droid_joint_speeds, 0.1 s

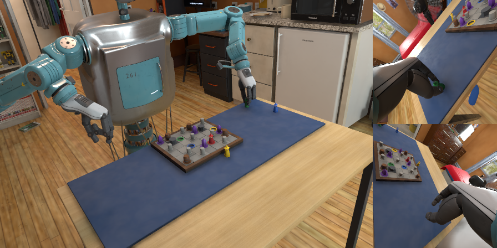R joints 64 69 -38 112 85 -72 -3, 512 -311 947, 0 0 -100, 79 62 0, 12, tips 15 28 124, 15 67 126, 7 43 74. L joints 102 87 -112 130 48 -44 46, 441 332 817, 0 0 -100, -97 24 0, 3, tips 15 -33 124, 16 -57 126, 6 -44 71. Torso joints 213. Base. Camera 1234 -482 1341, -74 47 -48, 58 81 -11

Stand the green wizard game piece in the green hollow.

[0.00, 0.00, 0.00, 0.00, 0.00, 0.00, 0.00, 0.87, 0.000, 0.000, 0.000, 0.000, 0.000, 0.000, 0.000, 0.000, 0.000, 0.18, -0.02, 0.24, 0.22, 0.31, -0.38, -0.03, 1.00, 0.000, 0.000, 0.000, 0.000, 0.000, 0.000, 0.000, 0.000, 0.000, 0.000, 0.000, 0.000, 0.00]
